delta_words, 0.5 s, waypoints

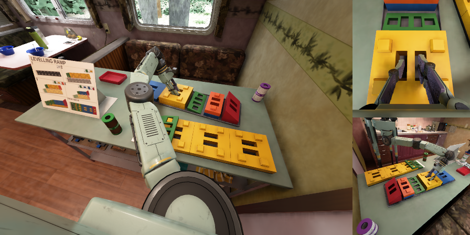R 0 485 633, 50 84 -20, -37 0 -93, 32. Base. Head 14 50. Camera 543, 0 77 64, 100 0 0

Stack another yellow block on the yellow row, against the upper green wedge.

R right 0 close 32 B500500500
